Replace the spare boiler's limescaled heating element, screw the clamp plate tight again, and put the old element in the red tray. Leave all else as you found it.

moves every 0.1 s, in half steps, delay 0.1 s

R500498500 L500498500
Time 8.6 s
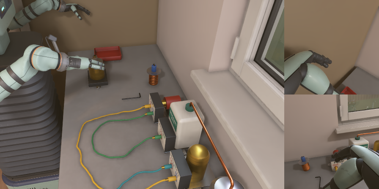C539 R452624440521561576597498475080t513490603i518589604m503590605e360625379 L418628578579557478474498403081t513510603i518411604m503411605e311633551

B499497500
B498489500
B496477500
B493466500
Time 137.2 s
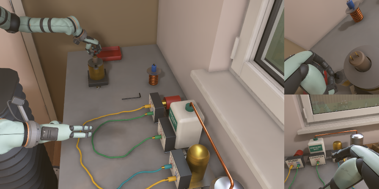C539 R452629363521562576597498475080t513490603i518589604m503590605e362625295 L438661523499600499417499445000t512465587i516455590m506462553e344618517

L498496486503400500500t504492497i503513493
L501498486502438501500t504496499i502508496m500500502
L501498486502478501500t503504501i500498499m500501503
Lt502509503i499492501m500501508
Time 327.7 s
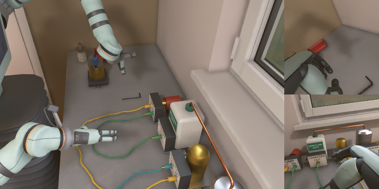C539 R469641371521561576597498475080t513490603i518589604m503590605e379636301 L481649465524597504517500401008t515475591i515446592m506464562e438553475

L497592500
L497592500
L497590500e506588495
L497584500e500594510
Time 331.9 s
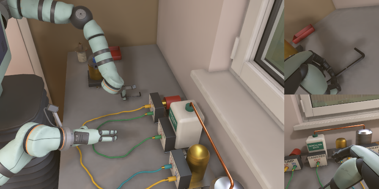C539 R469641371521561576597498475080t513490603i518589604m503590605e379636301 L481687466525597504517500401000t515469591i516457592m506463554e439592477

L497458500
L497462500
L499476502
L499490502
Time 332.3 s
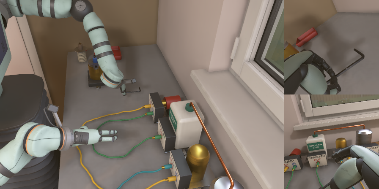C539 R469641371521561576597498475080t513490603i518589604m503590605e379636301 L481679466525597504517500401000t515469591i516457592m506463555e440585479

hold
hold
hold
Lt501496498i501504498m500500501
Lt501493496i501506496
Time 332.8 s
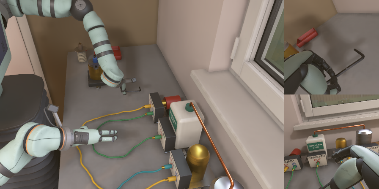C539 R469641371521561576597498475080t513490603i518589604m503590605e379636301 L481679466524597504517500401000t515469591i516457592m506463555e440584479

Lt501492496i501507496m500500499
hold
Lt501492496i502508495m500500498
hold
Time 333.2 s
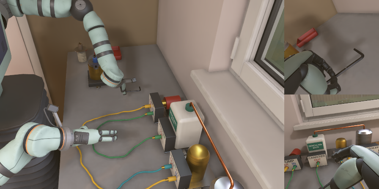C539 R469641371521561576597498475080t513490603i518589604m503590605e379636301 L481679466524597504517500401000t515469590i516457592m506463554e440584479

L498496503497500500500
L494492508485498507500
L492486514473496513500
L490484520465496517500
L489484522461494519500
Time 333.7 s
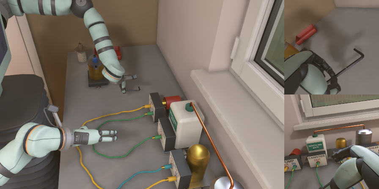C539 R469641371520561576597498475080t513490603i518589604m503590605e379636301 L480678467520598494518491402000t515469590i516457592m506463553e439582485

L489482522459494519500t501491495
L489482522459494519500
L487484521459494519500t501489494i502510493
L487484521459494519500t502488493i503512492
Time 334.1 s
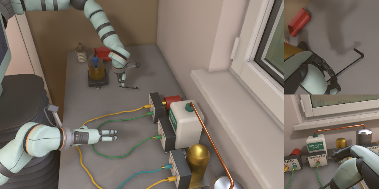C539 R469641371521561576597498475080t513490603i518589604m503590605e379636301 L477675471507594466526465410000t515469590i516457592m506463553e434581501

L489484522459494519500t501489494i502510493
L489486522459492519500t502491495i502509494m500499499
L486486522457490518500t501492496i502508495
L485486521458490514500
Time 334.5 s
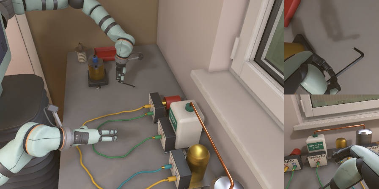C539 R469641371521561576597498475080t513490603i518589604m503590605e379636301 L475672474496579439537444426000t515469590i516457592m506462553e428584512

L485486521458486509500t501490495i502509494
L483486523459482505500t501492496i502508495
L481488523460480500500t501490495i502509494
L479488522460478498500t502489494i503511493
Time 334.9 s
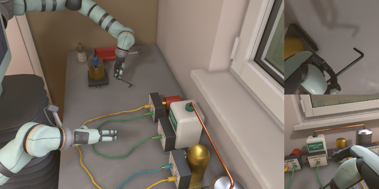C539 R469641371520561576597498475080t513490603i518589604m503590605e379636301 L472668478499556417548427451000t515469590i516457592m506462552e421589520

L480488520460476498500t502487493i503512491
L480490520462476497500t502486492i503514490
L480490520464474496500t503484490i504515488
L479486519464474496500
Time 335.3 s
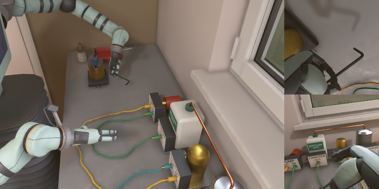C539 R468641371520561576597498475080t513490603i518589604m503590605e379636301 L469666483516529406553417483000t515469590i516457592m506462552e410595529

L477480518466472492500
L476476519470468490500
L475470521474464488500
L476464519477462488500
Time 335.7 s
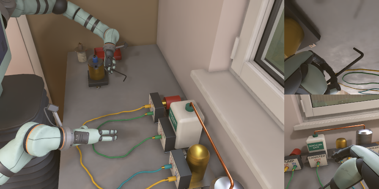C539 R469641371520561576597498475080t513490603i518589604m503590605e379636301 L465661487538504407548414516000t515469590i516457592m506462552e396599536

L476460519482460487500
L473458520487460488500
L472458522489458487500
L473460520492458487500
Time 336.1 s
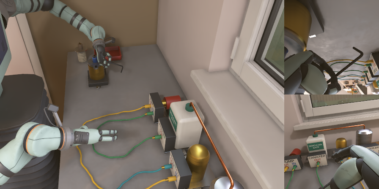C539 R469641371520561576597498475080t513490603i518589604m503590605e379636301 L461653492563487423531414540000t516468590i516457592m506462552e378597543

L475462521497458488500
L475466521501456488500
L473472523509456492500
L473476523515458493500
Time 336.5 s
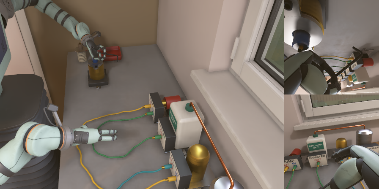C539 R468641371520562576597498475080t513490603i518589604m503590605e379636301 L456644498583479448508413548000t516468590i516457592m506462552e361592545

L472478524520462497500
L470482528524464501500
L470484528529466504500
L470482530533470509500
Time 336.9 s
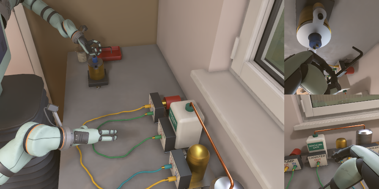C539 R468641371521562576597498475080t513490603i518589604m503590605e379636301 L451640504594484472494406535000t516469590i516457592m506462552e348589545

L472484532537476514500e493446502
L475486531537482517500
L477488528533486516500
L481490523528488516500
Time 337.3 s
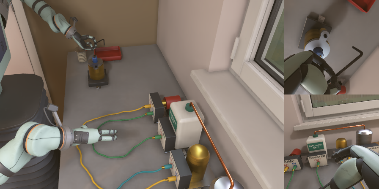C539 R468641371521561576597498475080t513490603i518589604m503590605e379635301 L444638512599499487500400508000t516469591i516457592m506462552e345577544

L488492513517492510500
L495496504506496502500
Lt501487492i503512491
Lt500492496i502508495
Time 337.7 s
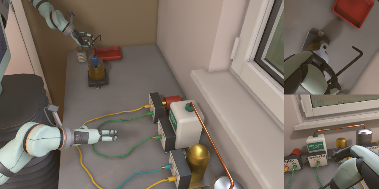C539 R469641371521562576597498475080t513490603i518589604m503590605e379635302 L442637515599508494507400495000t516469591i516457592m506462552e348570544

B499499500
B493494500
B482485500
B474478500
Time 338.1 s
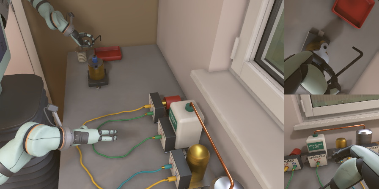C539 R468641371520562576597499475080t513490603i518589604m503590605e378635300 L442638515600508494507400495000t515469591i516457592m506462552e347570543

B473478500
B481484500
hold
hold
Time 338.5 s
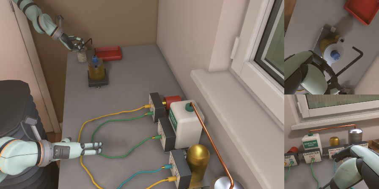C539 R458641357521561577597498475080t513490603i518589604m503590605e369635290 L431636501600507494506400494000t515469591i516457592m506462552e339570533

L516510519
hold
hold
hold
